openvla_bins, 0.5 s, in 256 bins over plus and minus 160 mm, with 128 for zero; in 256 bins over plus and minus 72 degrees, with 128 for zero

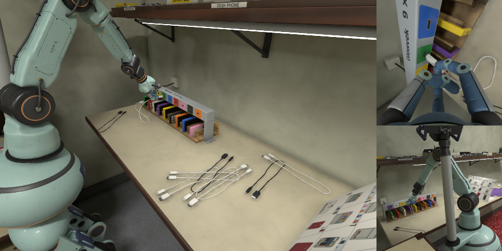R -176 -158 1178, 36 50 79, -80 60 -2, 10, tips 0 29 102, 5 -2 142, -5 -2 141. Base. Camera 536, 1 -89 -46

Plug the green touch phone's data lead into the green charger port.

130 127 128 128 128 128 29 128 128 128 128 128 128 128 128 128 128 128 128
